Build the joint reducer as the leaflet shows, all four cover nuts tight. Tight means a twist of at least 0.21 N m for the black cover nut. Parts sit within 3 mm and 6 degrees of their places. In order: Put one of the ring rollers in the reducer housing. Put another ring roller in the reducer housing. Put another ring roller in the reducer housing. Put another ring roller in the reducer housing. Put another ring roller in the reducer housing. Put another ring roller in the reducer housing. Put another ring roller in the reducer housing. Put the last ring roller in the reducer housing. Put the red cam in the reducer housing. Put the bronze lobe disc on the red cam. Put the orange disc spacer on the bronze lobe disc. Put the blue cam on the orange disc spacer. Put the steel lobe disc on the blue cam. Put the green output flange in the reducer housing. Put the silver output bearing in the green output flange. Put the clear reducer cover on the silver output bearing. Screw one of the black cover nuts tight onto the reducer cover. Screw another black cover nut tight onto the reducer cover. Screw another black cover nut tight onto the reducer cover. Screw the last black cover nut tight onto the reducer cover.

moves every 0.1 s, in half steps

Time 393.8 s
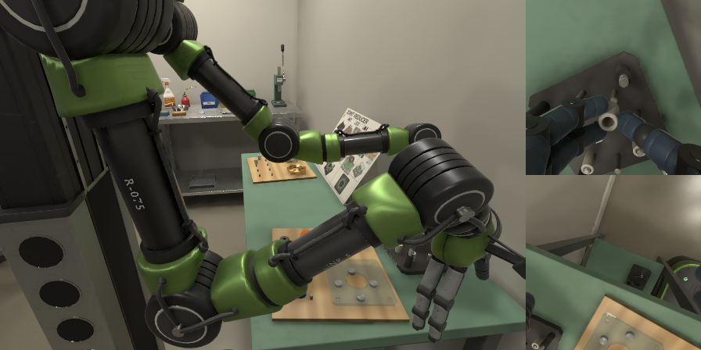C524 R571587327517598500416515448126t500425646i512574647m488574647e473580323 L609610409495600502589505455006t500511645i512487647m488488646e509554426

L498506502
hold
hold
Lt500496499i500507497m500505498
hold
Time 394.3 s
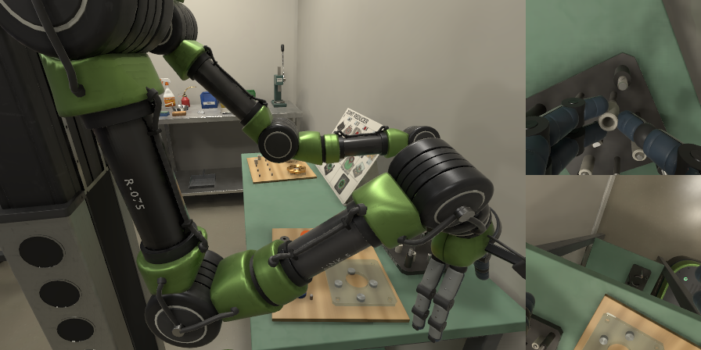C524 R571587327517598500416515448126t500425646i512574647m488574647e473580323 L609611409496600502589505455006t500511645i512488647m488488646e509554426

hold
hold
hold
L496498504
hold
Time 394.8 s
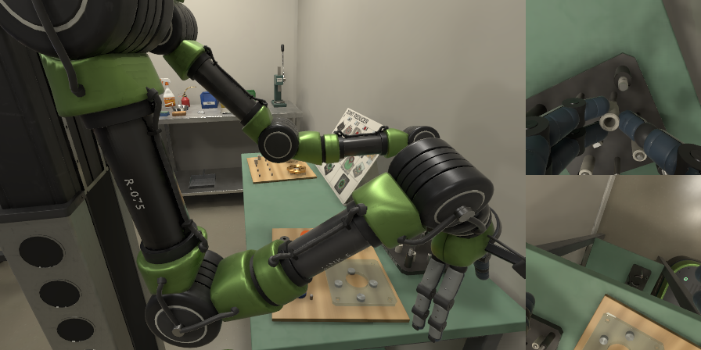C524 R571587327517598500416515448126t500425646i512574647m488574647e473580323 L609611409496600502589505455006t500512646i512488646m488489646e509554426

hold
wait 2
L498500500500500498500
L498502500501500492500
L498502500501500490500
L498504500
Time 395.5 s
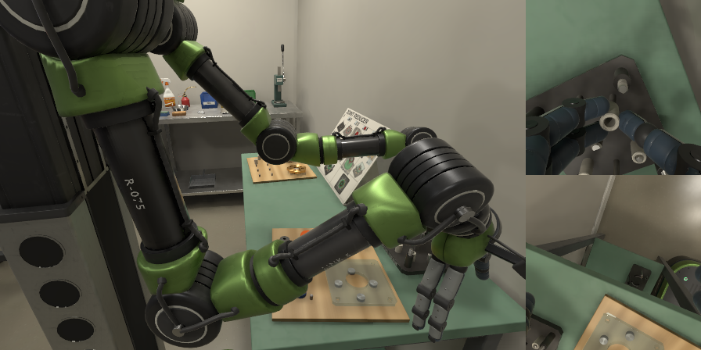C524 R571587327517598500416515448126t500425646i512574647m488574647e473580323 L609612410499600503589502455006t500512646i512488646m488489646e507556426

L498504500
L498508500
L498510500
L498512500
L498510500
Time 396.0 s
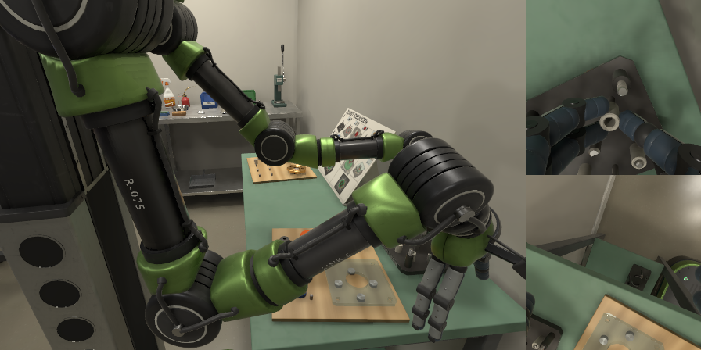C524 R571587327517598500416515448126t500425646i512574647m488574647e473580323 L609613409500600503589501455006t500512646i512488646m488489646e507556426

L496512500
L496512500
L498512502
L498512502
L498510502
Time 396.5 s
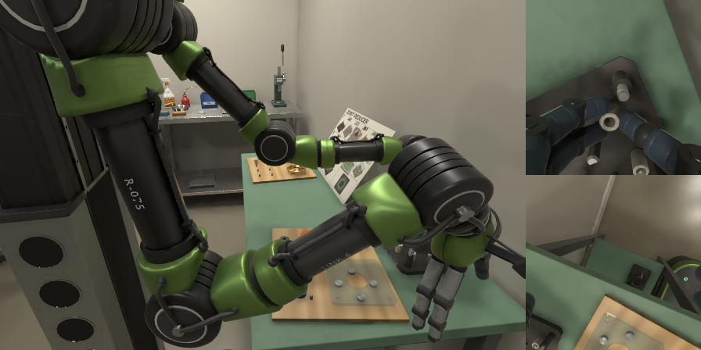C524 R571587327517598500416515448126t500425646i512574647m488574647e473580323 L609616409500600503589501455006t500512646i512488646m488489646e507556426

L496512500t500494497i500505498m500503499
L498510500
L498512500
L498510502
L496510502
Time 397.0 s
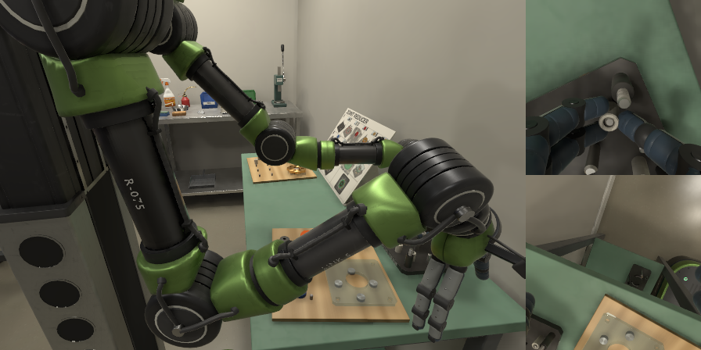C524 R571587327517598500416515448126t500425646i512574647m488574647e473580323 L609619409500600503589501455006t500511645i512488646m488489646e507556426

hold
hold
hold
Lt500496499i500504499m500503499
L498498500t500499500i500501500m500501500
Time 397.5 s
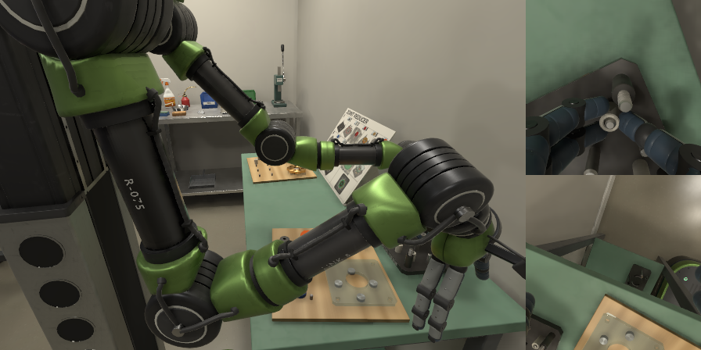C524 R571587327517598500416515448126t500425646i512574647m488574647e473580323 L609620410500600503589501455006t500512645i512488646m488489646e507556426

Lt500501500i500499500m500499500
Lt500502500i500498500m500498500
Lt500503500i500497500m500496500
Lt500504500i500496500m500495500
Lt500505500i500495500m500495500
Li500497500
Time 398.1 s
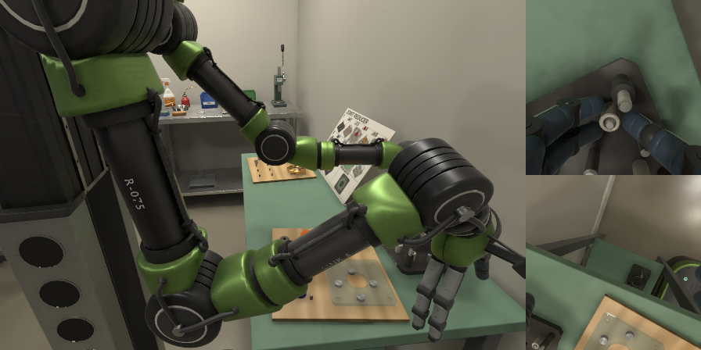C524 R571587327517598500416515448126t500425646i512574647m488574647e473580323 L609620409500600503589501455016t500517645i512483646m488484646e507556426

hold
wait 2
L498496502
L496492502
L496480502
L496466500
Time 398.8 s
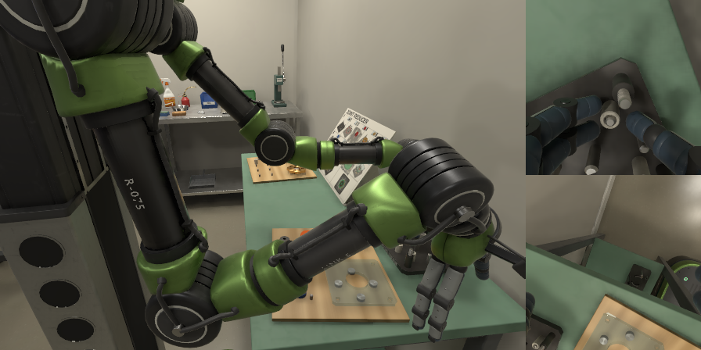C524 R571587327517598500416515448126t500425646i512574647m488574647e473580323 L609618410500600503589501455020t500519646i512482646m488482646e507556426

L494442502
L489428513
L463434551500498500500
L436456591
L414478622
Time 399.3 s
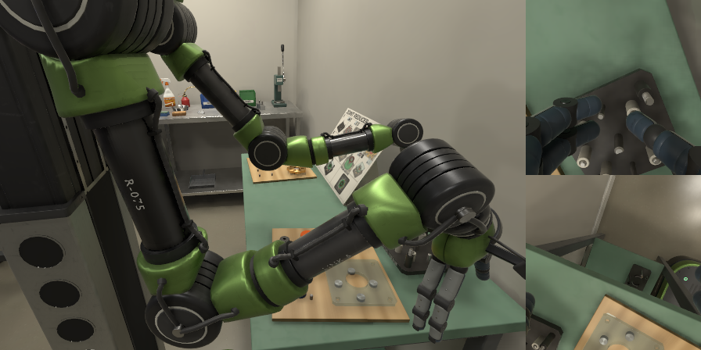C524 R571587327517598500416515448126t500425646i512574647m488574647e473580323 L603607419501600503590500456020t500519646i512482646m488482646e502561429

L405492637498498500500
L402500641
L400504641498496502500
L400504641
L399504639
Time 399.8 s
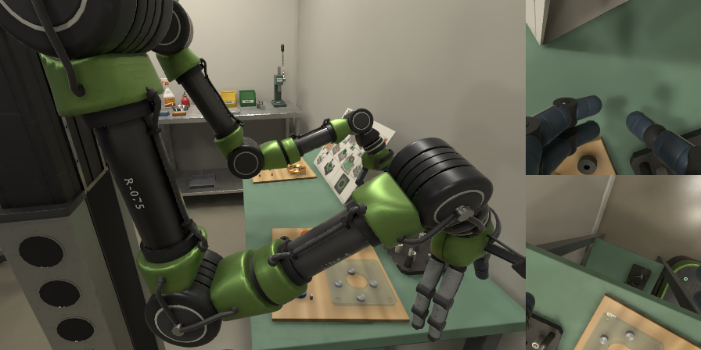C524 R571587327517598500416515448126t500425646i512574647m488574647e473580323 L582607448501600501591500458020t500519646i512482646m488482646e485571439

L401504639500498502500
L401504639
L402504641500496500500
L401504639
L401504639
